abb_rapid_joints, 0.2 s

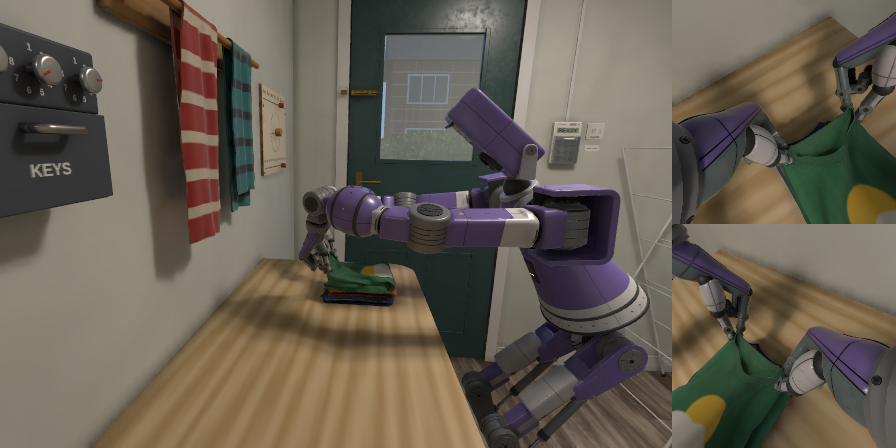R joints 110 20 -57 44 90 -88 12, 633 -94 93, -56 36 -74, 82 39 -42, 0, tips 15 37 125, 17 51 126, 6 45 63, -10 43 56. L joints 119 11 -73 43 85 -87 29, 639 35 97, -53 -18 -83, -85 16 50, 0, tips 14 -41 126, 16 -54 126, 7 -45 63, -10 -43 56. Torso joints 339. Base. Camera 555 1020 449, 6 -98 -21, -100 -6 2
T_ROB_R: MoveAbsJ [110.3,20.5,-56.8,43.8,90.3,-88.0,12.2], vmax, fine, tool0;
T_ROB_R: g_MoveTo 0.0;
T_ROB_R: Set_thumb [14.9,37.1,125.3];
T_ROB_R: Set_index [16.6,51.3,125.6];
T_ROB_R: Set_middle [6.1,44.7,62.7];
T_ROB_R: Set_ring [-10.0,42.7,55.7];
T_ROB_L: MoveAbsJ [119.0,10.6,-72.9,43.0,84.6,-86.9,29.2], vmax, fine, tool0;
T_ROB_L: g_MoveTo 0.0;
T_ROB_L: Set_thumb [14.5,-40.6,125.7];
T_ROB_L: Set_index [16.4,-53.8,126.3];
T_ROB_L: Set_middle [6.6,-44.8,62.9];
T_ROB_L: Set_ring [-10.3,-43.1,56.0];
Set_torso [339.0];
Set_base [0.0,0.0,0.0];

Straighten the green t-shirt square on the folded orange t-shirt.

T_ROB_R: MoveAbsJ [110.2,20.7,-56.7,44.5,90.3,-88.1,12.6], vmax, fine, tool0;
T_ROB_R: Set_thumb [15.9,52.6,120.3];
T_ROB_R: Set_index [18.4,38.7,120.9];
T_ROB_R: Set_middle [6.1,44.4,63.3];
T_ROB_R: Set_ring [-10.0,42.2,55.8];
T_ROB_L: MoveAbsJ [119.3,9.6,-72.8,40.9,84.6,-86.8,28.1], vmax, fine, tool0;
T_ROB_L: g_MoveTo 0.6;
T_ROB_L: Set_thumb [16.3,-57.9,119.8];
T_ROB_L: Set_index [19.0,-38.1,120.5];
T_ROB_L: Set_middle [6.6,-44.6,62.7];
T_ROB_L: Set_ring [-10.3,-43.2,56.0];
